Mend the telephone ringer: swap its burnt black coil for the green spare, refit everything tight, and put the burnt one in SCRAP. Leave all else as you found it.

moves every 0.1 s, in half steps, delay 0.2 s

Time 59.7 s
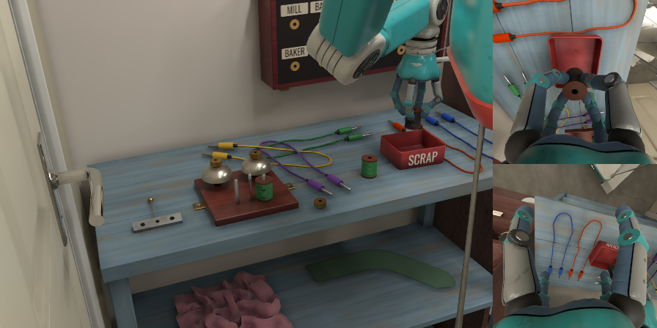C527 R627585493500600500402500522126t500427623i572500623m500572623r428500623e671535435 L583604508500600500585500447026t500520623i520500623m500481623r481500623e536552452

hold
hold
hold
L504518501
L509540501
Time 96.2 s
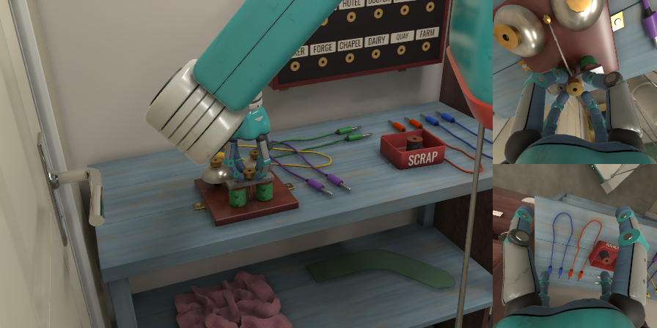C527 R627585493500600500402500522126t500427623i572500623m500572623r428500623e671535435 L495610463500600500571500570030t500522623i521500623m500479623r478500624e484554391

Lt500494500i494500500m500506500
Lt500497499i498500499m500502499r503500499
L498498499t500493496i489500494m500512494r512500494
L498498499500508500500t500487492i480500488m500521488r520500488
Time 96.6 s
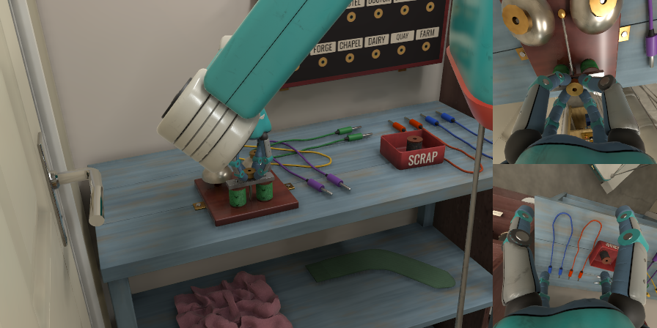C527 R627585493500600500402500522126t500427623i572500623m500572623r428500623e671535435 L495610463500600500560500580019t500515624i516500624m500483625r483500625e486556391

L498498499500546500500t500483489i475500484m500526483r526500483
L498498499501588498500m500525484r525500484
L498496499501606498500
L498496499500610500500t500484491i477500486m500524485r524500485e455452515
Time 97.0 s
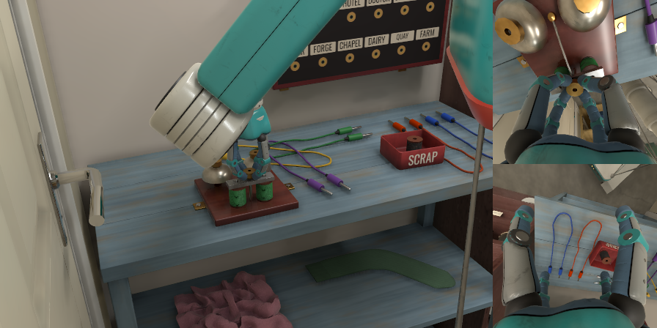C527 R627585493500600500402500522126t500427623i572500623m500572623r428500623e671535435 L495610463500600500578500563016t500514623i515500623m500485623r485500623e484554392

L498496499500610500500
L498496499501610498500
L498496499501610498500
L498496499501610498500
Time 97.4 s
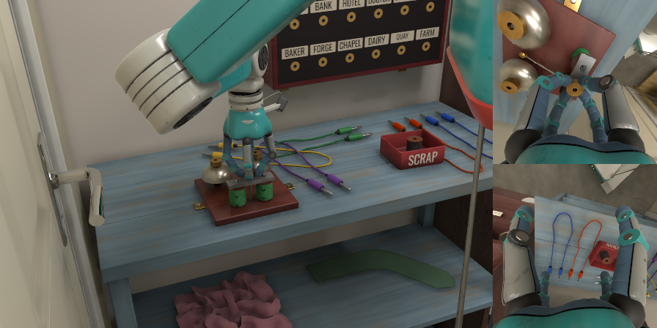C527 R627585493500600500402500522126t500427623i572500623m500572623r428500623e671535435 L495610463500600500599500485016t500515623i515500623m500485623r485500623e475545395

L498496499500610500500
L498496499500610500500
L498496499500610500500
L498496499501610498500
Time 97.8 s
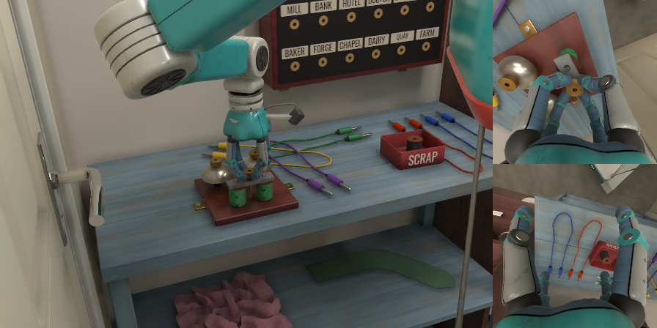C527 R627585493500600500402500522126t500427623i572500623m500572623r428500623e671535435 L495611463500600500563500423016t500515623i515500623m500485623r485500623e469536399

L498496499499610497500
L498496499500610500500
L498496499500610500500
L498496499500610500500
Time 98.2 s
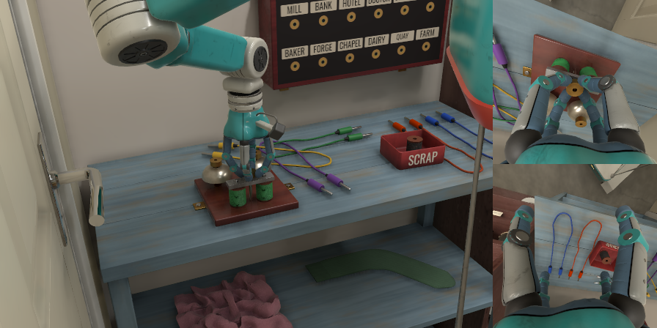C527 R627585493500600500402500522126t500427623i572500623m500572623r428500623e671535435 L495611463500600500475500403016t500515623i515500623m500485623r485500623e466527404

L498498499500610500500
L498498499500610500500
L498496499499610497500
L498498499499610497500
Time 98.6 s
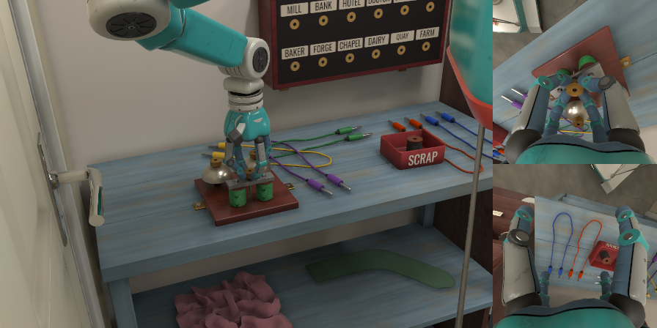C527 R627585493500600500402500522126t500427623i572500623m500572623r428500623e671535435 L495611463499600500411500454016t500515623i515500623m500485623r485500623e464521409

L498498499500610500500
L498496499500610500500
L498498499500610500500
L498498499501610498500
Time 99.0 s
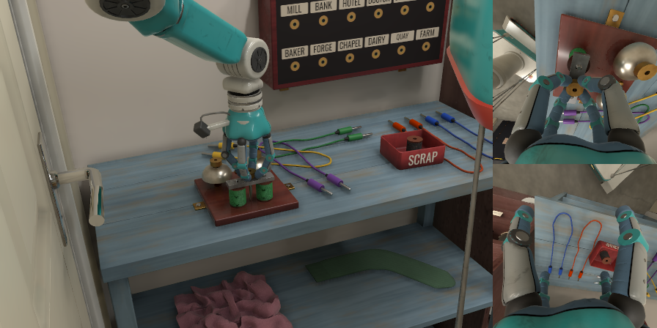C527 R627585493500600500402500522126t500427623i572500623m500572623r428500623e671535435 L495611463500600500406500535016t500514623i515500623m500485623r485500623e463516413

L498498499501610498500
L499498497500610500500
L499498497500610500500
L499498497500606500500t500488494i482500490m500519490r519500490
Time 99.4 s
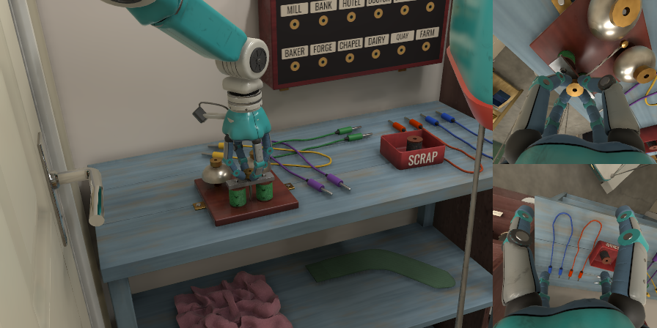C527 R627585493500600500402500522126t500427623i572500623m500572623r428500623e671535435 L495611463500600500463500593016t500515623i515500623m500485623r485500623e463512416

L499498497500578500500t500496498i493500497m500507497r507500497
L498498499500546500500t500501500i501500500m500499500r499500500
L498498499500522500500t500502500i502500500m500498500r498500500
L499498497t500503500i503500500m500497500r497500500
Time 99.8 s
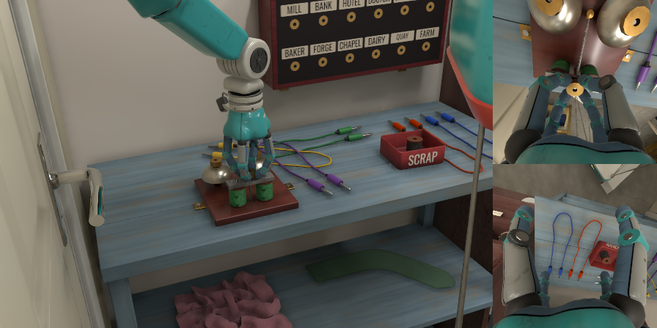C527 R627585493500600500402500522126t500427623i572500623m500572623r428500623e671535435 L495611464499600500529500596018t500515623i515500623m500484623r484500623e464510419

L499498497t500504500i504500500m500496500r497500500
Lt500505500i505500500m500495500r495500500
Lr497500500
Lt500502500i503500500
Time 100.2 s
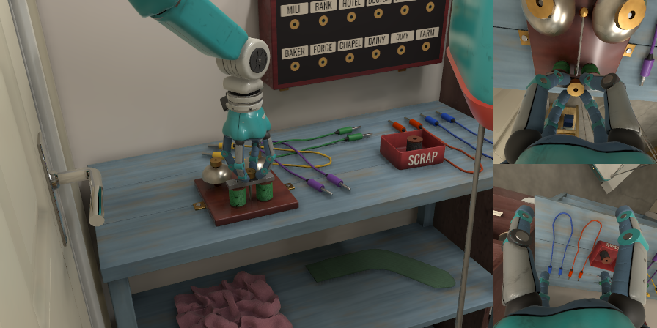C527 R627585493500600500402500522126t500427623i572500623m500572623r428500623e671535435 L495611463499600500535500594025t500519623i518500623m500481623r481500624e464509419

L500498500500470500500
L501496498500426500500
L499496497500398500500
L500496500500392500500
